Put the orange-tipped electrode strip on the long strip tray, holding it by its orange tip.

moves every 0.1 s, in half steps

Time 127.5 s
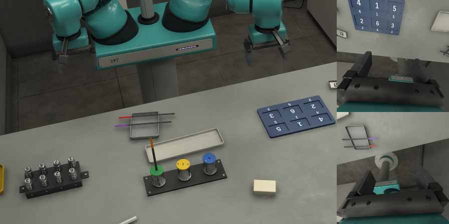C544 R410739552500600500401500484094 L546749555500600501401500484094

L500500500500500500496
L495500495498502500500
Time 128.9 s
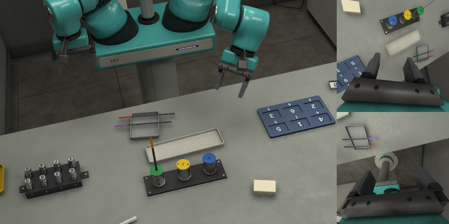C544 R410739552500600500401500484094 L515751523462584462410477537058

L441502442475524514494
L442502444475524516500
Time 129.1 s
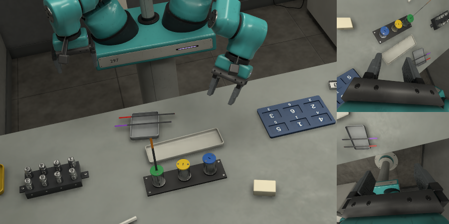C544 R410739552500600500401500484094 L509752517454578458415476547052

L440504444475524516495
L442502446475524514500
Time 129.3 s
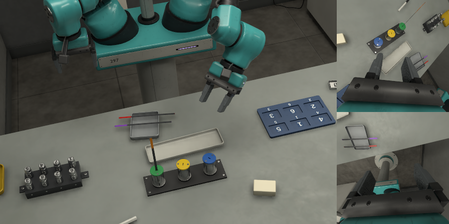C544 R410739552500600500401500484094 L502752511446571455421476557047

L440502446473524515494
L440502446473524517500
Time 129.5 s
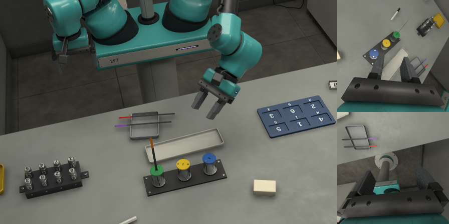C544 R410739552500600500401500484094 L497752506440566454426478564041

L441502448475524516495
L441502448475524514500
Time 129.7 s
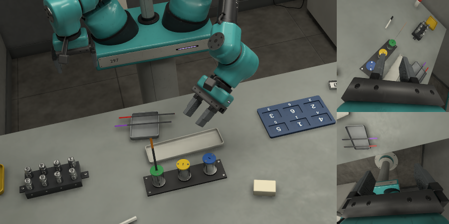C544 R410739552500600500401500484094 L489752499431556454435481574036

L439502449475526514496
L442500454475524516500
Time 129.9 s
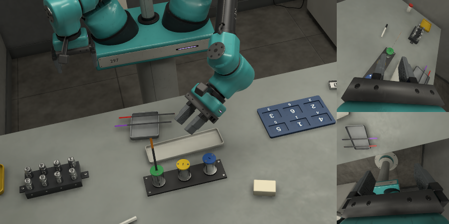C544 R410739552500600500401500484094 L482752494424547456444486581032

L443500458475524516500
L452498468475524516500
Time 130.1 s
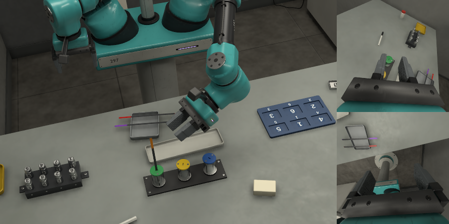C544 R410739552500600500401500484094 L476752489418539459452490587032

L459498475475524516500
L472498484478520513500
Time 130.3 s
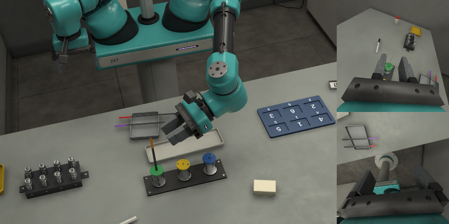C544 R410739552500600500401500484094 L472752487412531463460496592032

L482498492483514508500
L491498496491508506500
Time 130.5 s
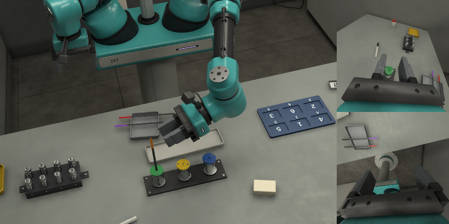C544 R410739552500600500401500484094 L470752486410527465464500593032

hold
L500502500
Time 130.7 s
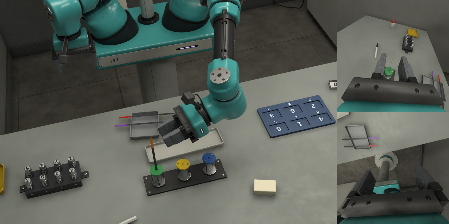C544 R410739552500600500401500484094 L470752486410526466465500594032

hold
L500500500500500500494
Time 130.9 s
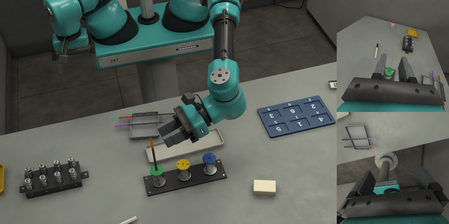C544 R410739552500600500401500484094 L470752486410526466465500594032

L493502497
L485504495500500500488
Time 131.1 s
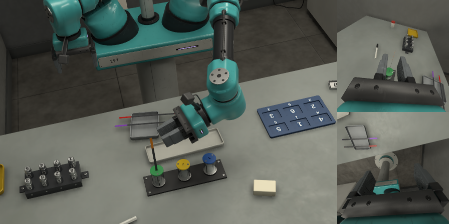C544 R410739552500600500401500484094 L470752486410526466465500594026

L476506493
L472506492500500498496
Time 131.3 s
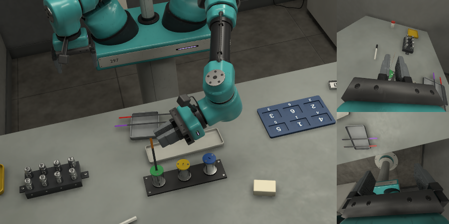C544 R410739552500600500401500484094 L467753485410526466465500594013

L472508492
L481504496
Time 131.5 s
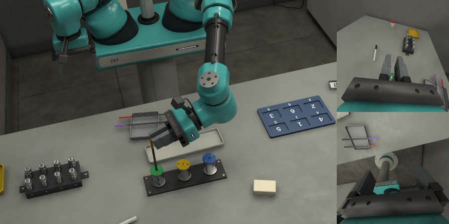C544 R410739552500600500401500484094 L464753485410526466465501594013

L491502498
L498500499
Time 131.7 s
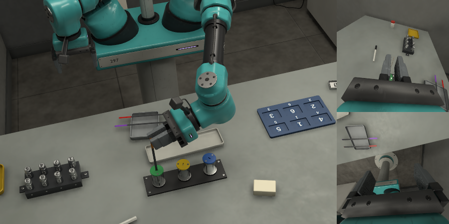C544 R410739552500600500401500484094 L463754484410526466465501594013

hold
L500500500500500500487
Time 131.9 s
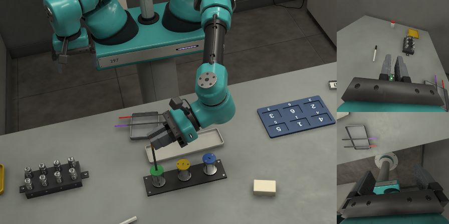C544 R410739552500600500401500484094 L463754484410526466465501594012

hold
hold
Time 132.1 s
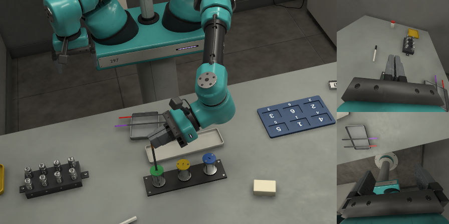C544 R410739552500600500401500484094 L463754484410526466465501594001

hold
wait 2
L500496500
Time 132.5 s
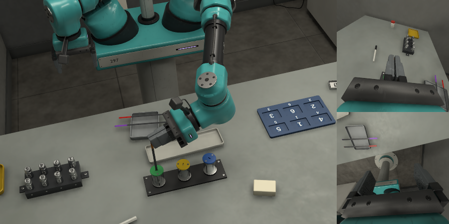C544 R410739552500600500401500484094 L463754484410526466465500594001

L500488500
L500476500
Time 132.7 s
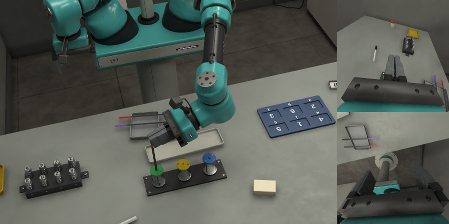C544 R410739552500600500401500484094 L463753484410526466465500594001

L502466500
L500456500
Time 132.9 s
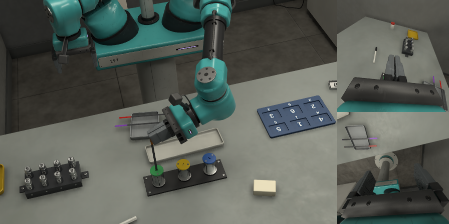C544 R410739552500600500401500484094 L463749484410526466465501594001

L500448500
L498450500502500500500
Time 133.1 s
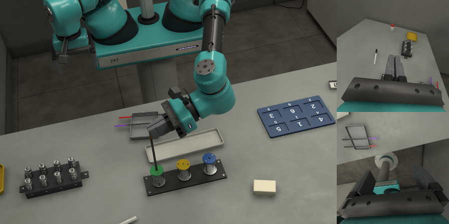C544 R410739552500600500401500484094 L463743484410526466465500594001

L500456502501500498500
L501468506504500489500
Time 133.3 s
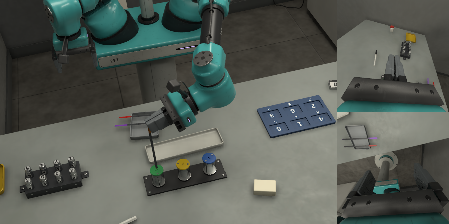C544 R410739552500600500401500484094 L463738484410527466465500594001

L505482511507502478500
L502496518510502471500
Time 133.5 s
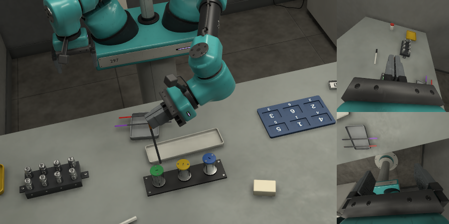C544 R410739552500600500401500484094 L463736486412535468466501594001

L502506524511502467500
L502512528512502464500
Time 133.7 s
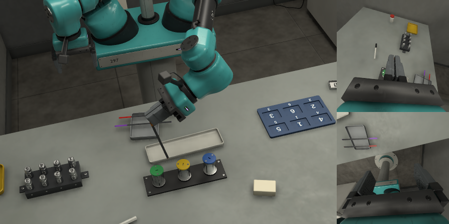C544 R410739552500600500401500484094 L464737488417547470466501594001

L503516530512502464500
L503520532510502465500
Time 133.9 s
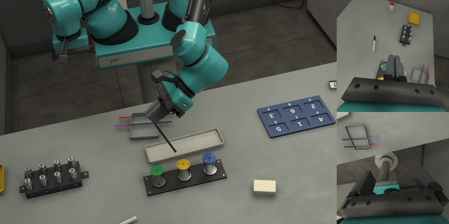C544 R410739552500600500401500484094 L464738491424559473467501595001

L501524533512502464500
L501526533512500464500
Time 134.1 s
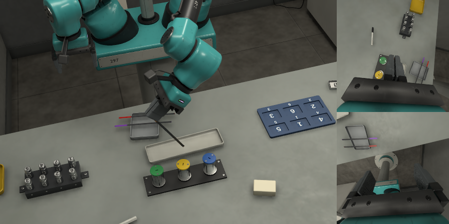C544 R410739552500600500401500484094 L464741495432570476468501595001

L501530533510500465500
L501536533512502464500
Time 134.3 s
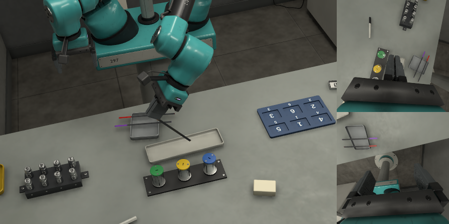C544 R410739552500600500401500484094 L465744499442579479469502595001

L501540533512502464500
L501548531512502464500
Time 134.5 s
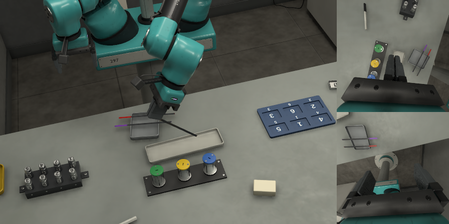C544 R410739552500600500401500484094 L465749502453587484470502595001

L501552531510502465500
L501560531512502464500
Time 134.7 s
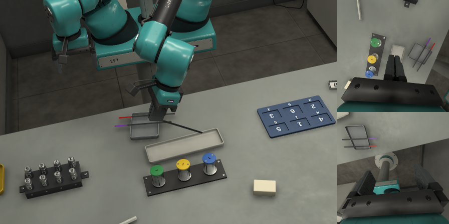C544 R410739552500600500401500484094 L465754506465593488471502596001

L502560528511502467500
L499564523511502467500
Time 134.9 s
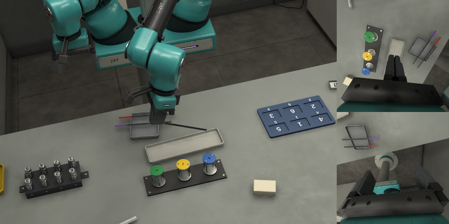C544 R410739552500600500401500484094 L465761509477597492472502596001

L500564518512502464500
L499570513512502464500
